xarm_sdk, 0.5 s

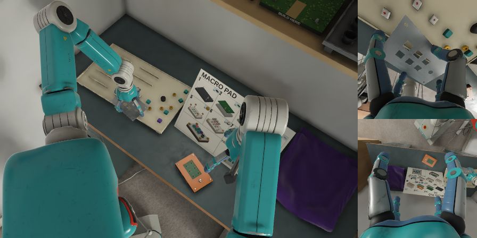R 418 35 559, 0 0 -100, -1 100 0, 126, tips 0 -73 123, 72 0 123, 0 72 123, -72 0 123. L 211 536 98, 1 1 -100, 84 54 1, 73, tips 0 43 123, 79 0 120, 0 -43 122, -79 0 120. Base. Camera 194 -184 1245, 15 46 -88, 97 -25 4
right.set_servo_cartesian([418.3, 34.7, 559.0, 180.0, -0.1, -179.7])
right.set_gripper_position(850)
right.move_thumb(0.0, -72.6, 123.2)
right.move_index(72.4, 0.0, 123.3)
right.move_middle(0.0, 72.4, 123.3)
right.move_ring(-72.4, 0.0, 123.3)
left.set_servo_cartesian([210.8, 535.6, 98.0, 179.2, -0.2, 122.4])
left.set_gripper_position(493)
left.move_thumb(0.0, 43.4, 122.8)
left.move_index(79.3, 0.0, 120.0)
left.move_middle(0.0, -43.1, 121.7)
left.move_ring(-79.0, 0.0, 120.3)
base.move(0.0, 0.0, 0.0)

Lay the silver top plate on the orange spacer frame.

right.set_servo_cartesian([418.5, 34.9, 559.0, 179.9, -0.2, -179.7])
left.set_servo_cartesian([279.2, 398.4, 97.7, 179.1, 0.2, 116.1])
left.set_gripper_position(392)
left.move_thumb(0.0, 35.5, 122.0)
left.move_index(78.9, 0.0, 120.1)
left.move_middle(0.0, -31.6, 119.8)
left.move_ring(-78.9, 0.0, 120.4)
